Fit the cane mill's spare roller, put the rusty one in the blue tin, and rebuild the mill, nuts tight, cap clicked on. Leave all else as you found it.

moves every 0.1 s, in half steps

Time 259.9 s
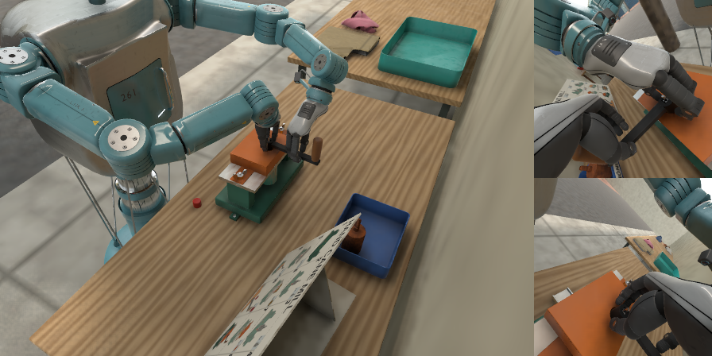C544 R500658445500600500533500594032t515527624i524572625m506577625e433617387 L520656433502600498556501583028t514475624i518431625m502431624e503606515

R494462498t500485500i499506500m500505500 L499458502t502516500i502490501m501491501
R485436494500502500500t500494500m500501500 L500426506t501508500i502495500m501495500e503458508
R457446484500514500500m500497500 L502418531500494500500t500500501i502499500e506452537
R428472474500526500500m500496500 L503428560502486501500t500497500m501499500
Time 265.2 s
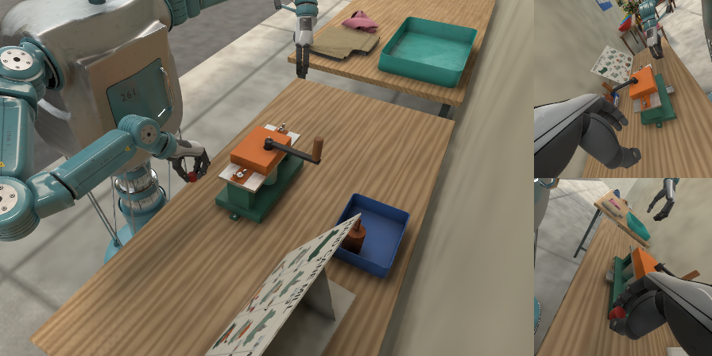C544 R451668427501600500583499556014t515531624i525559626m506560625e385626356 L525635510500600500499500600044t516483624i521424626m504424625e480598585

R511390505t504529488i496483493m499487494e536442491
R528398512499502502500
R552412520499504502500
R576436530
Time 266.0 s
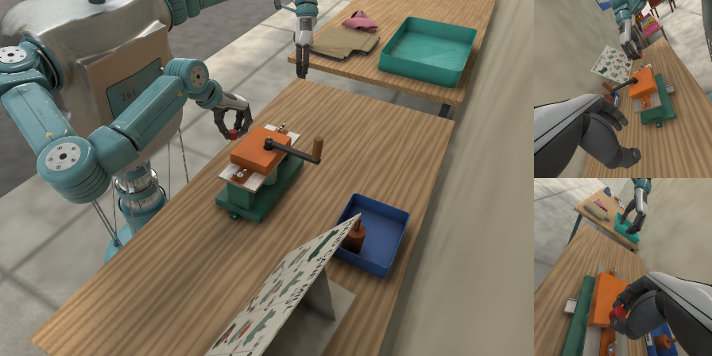C544 R481644438499600501585500553013t515531624i525559626m506560625e416612367 L525635510500600500499500600044t516483624i521424626m504424625e480598585

R601502538
R590504533e557490556
R574506526501502498500
R551512517
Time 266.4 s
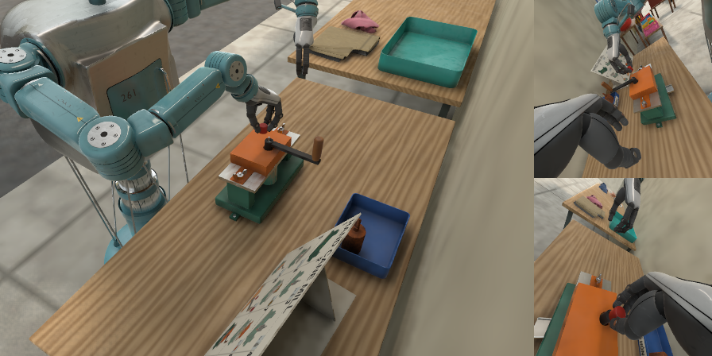C544 R497644445498600501586501551013t515531624i525559626m506560625e429610379 L525635510500600500499500600044t516483624i521424626m504424625e480598585

R530522510
R514524504t504525490i495484493m500488494
R504514500t504520494i496486495m500491496
hold
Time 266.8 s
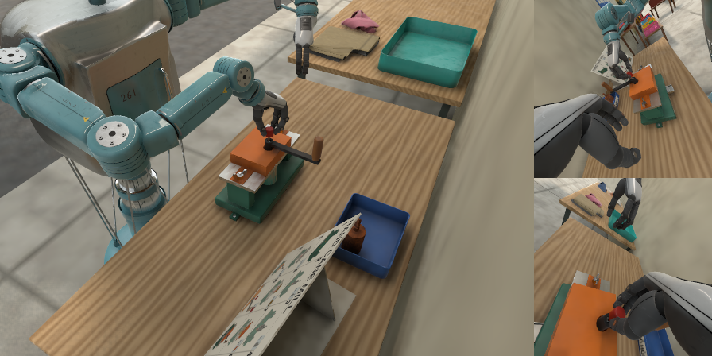C544 R502648446499600501586500551014t515531624i524560626m506560625e431612382 L525635510500600500499500600044t516483624i521424626m504424625e480598585

Ri497486495
hold
R500504500
R499506502t502522492
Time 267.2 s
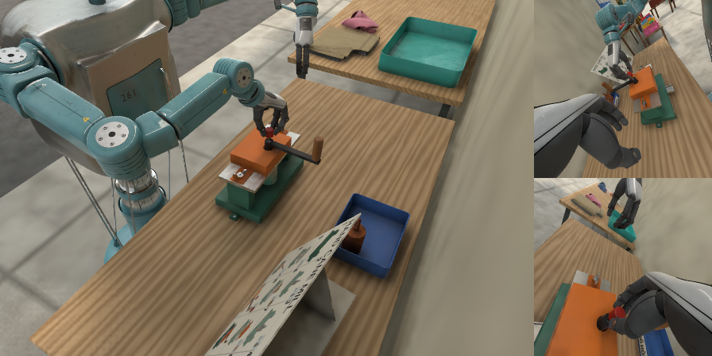C544 R502649446499600501586500551014t516530625i524560626m506559625e431613382 L525635510500600500499500600044t516483624i521424626m504424625e480598585

R501508503
R502510501t502523492i497485494m500491496
R500510500t502524492
R500510500
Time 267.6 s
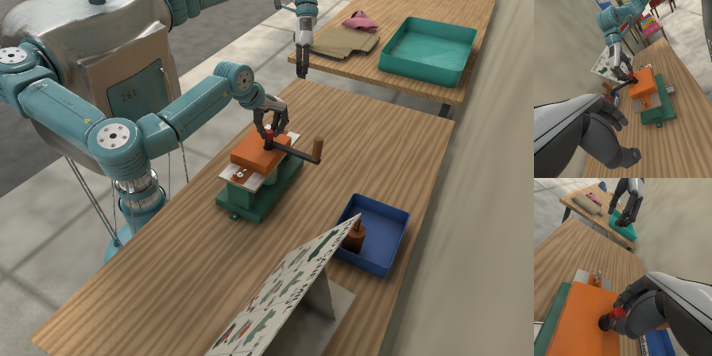C544 R502651446500600501586500551014t515530624i524559626m506559625e431614383 L525635510500600500499500600044t516483624i521424626m504424625e480598585

R500510500
R500510500
R500508500
hold
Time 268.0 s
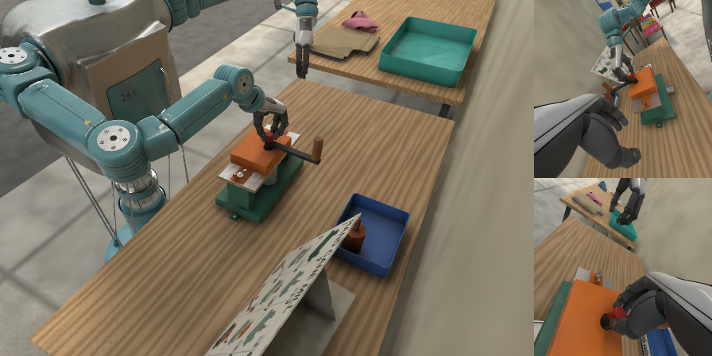C544 R502652446500600501586500551014t515530625i524559626m506559625e430615383 L525635510500600500499500600044t516483624i521424626m504424625e480598585

hold
R500506500t504525490i497485494m499490495
R500512500t504527490i497484494m499489495
R500514500t504530488i496483493m499488494
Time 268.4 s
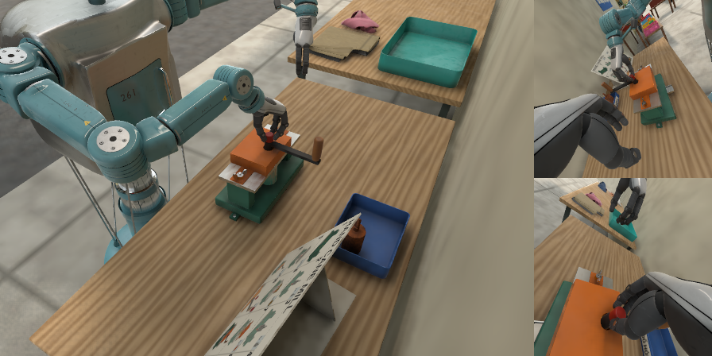C544 R502653446500600501586499551013t515531624i525558626m505559625e430615382 L525635510500600500499500600044t516483624i521424626m504424625e480598585

R500516500t504529488
R502516501
hold
R500512500
R500504500
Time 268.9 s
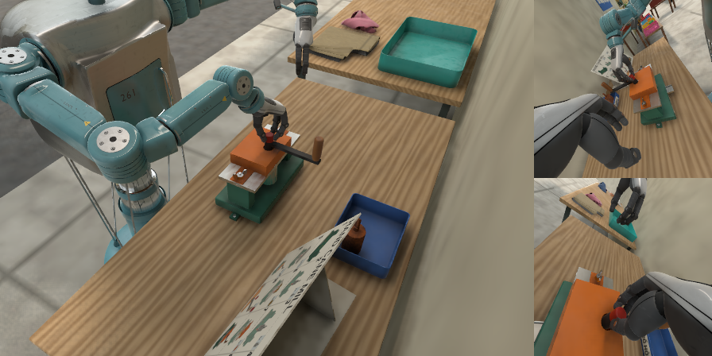C544 R502653446500600501586499551013t514530624i523559625m505559624e430615383 L525635510500600500499500600044t516483624i521424626m504424625e480598585

R500498500
R500492500
hold
R502492501
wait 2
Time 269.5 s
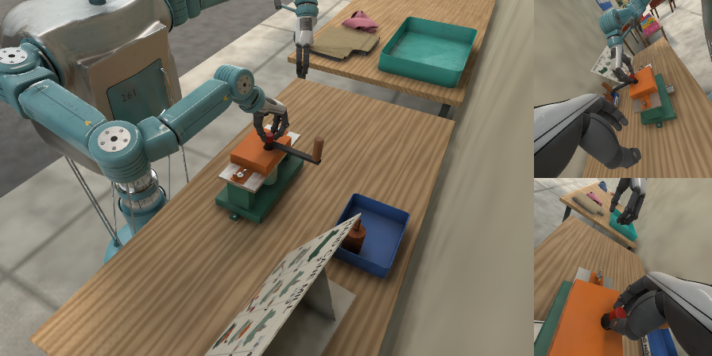C544 R502653446499600501586500551014t514530624i523559626m505559625e430615383 L525635510500600500499500600044t516483624i521424626m504424625e480598585

L500500500
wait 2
R500496500t504523492i498487495m500491496
R500498500t501508498i499495499m500497499
Rt500499500i500501500m500501500
R500500500t500499500i500501500m500501500
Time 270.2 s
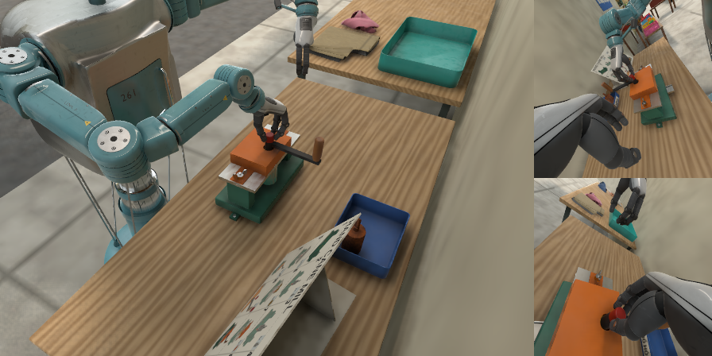C544 R502652446500600501586500551016t514528624i524560626m505560625e430615383 L525635510500600500499500600044t516483624i521424626m504424625e480598585

Rt500499500i500502500m500502500
Rt500499500i499502500m500502500
R498498499t501496500i500507500m500506500
R498492499t501491499i500512499m501511500
R497462497t501487499i500516499m501516500
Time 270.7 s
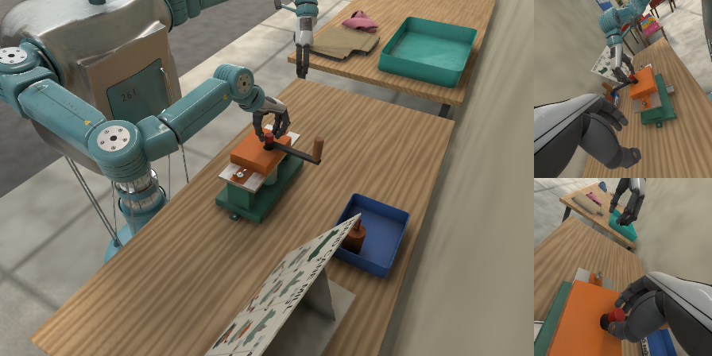C544 R502652446500600501586500551025t514525625i523565626m505565625e430615383 L525635510500600500499500600044t516483624i521424626m504424625e480598585

R492434492t501490500i500513500m501513500
R472432473500502500500m501508500e484460470
R451444451500504500500
R437466433500504500500
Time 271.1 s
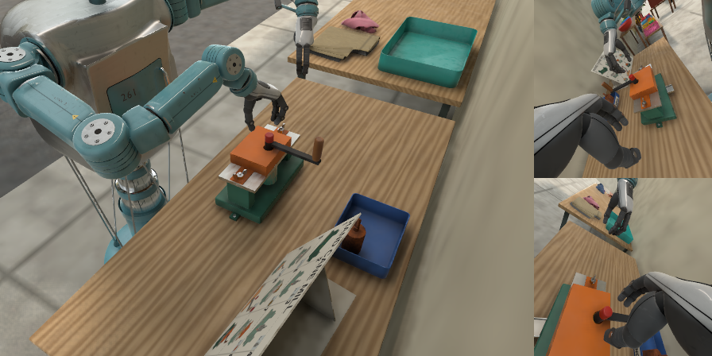C544 R496638440500600501587499550052t515513624i523580626m506580625e427607376 L525635510500600500499500600044t516483624i521424626m504424625e480598585

R431484426499504502500
R428492424499504502500
R428494424499504502500
R428494424499504502500
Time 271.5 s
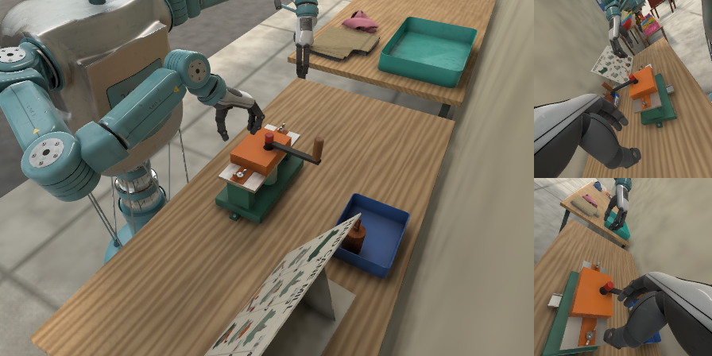C544 R483635426501600501588499547052t515513624i523580626m506580625e411608362 L525635510500600500499500600044t516483624i521424626m504424625e480598585

R428494424499504502500
R428494424499504502500e404492455
R431494428501504503500e404488464
R438494435
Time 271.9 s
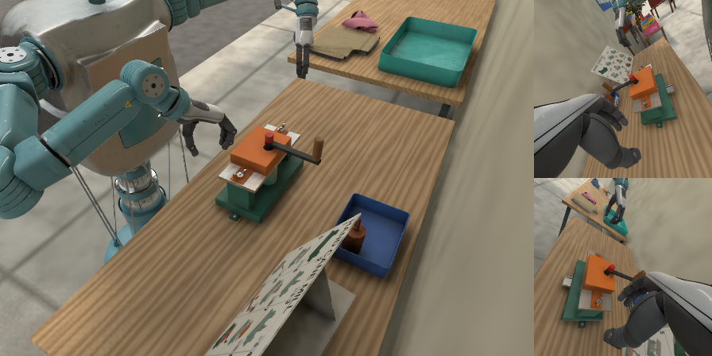C544 R465633408501600501590499544052t515513624i523580626m506580625e391607353 L525635510500600500499500600044t516483624i521424626m504424625e480598585

R450496449499502502500
R471498471
R489500489
hold
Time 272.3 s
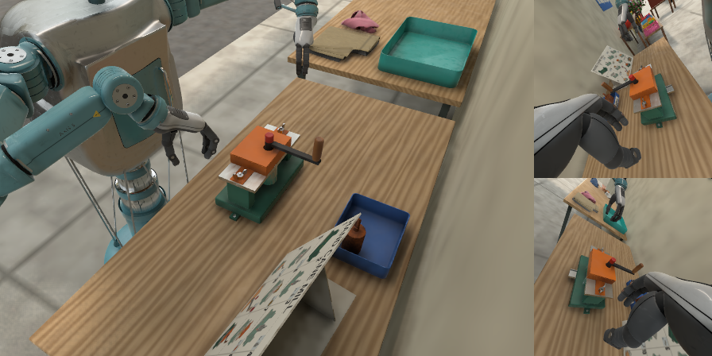C544 R458633401500600500590500543052t515513624i523580626m506580625e381606350 L525635510500600500499500600044t516483624i521424626m504424625e480598585

hold
hold
hold
hold
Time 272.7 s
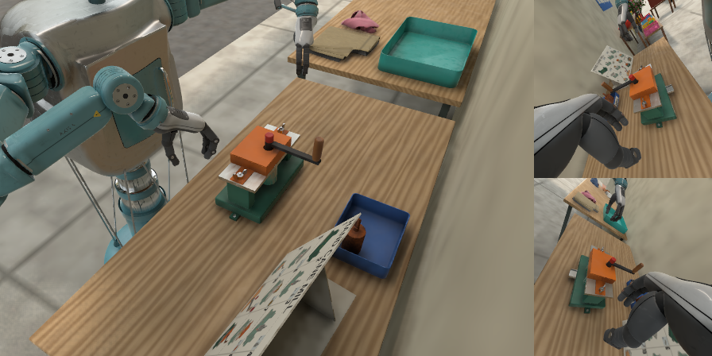C544 R458633401500600500590500543052t515513624i523580626m506580625e381606351 L525635510500600500499500600044t516483624i521424626m504424625e480598585

hold
hold
hold
hold
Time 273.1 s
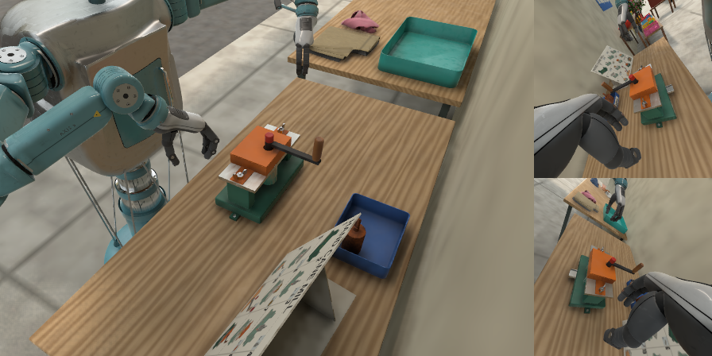C544 R458633401500600500590500543052t515513624i523580626m506580625e381606351 L525635510500600500499500600044t516483624i521424626m504424625e480598585

done
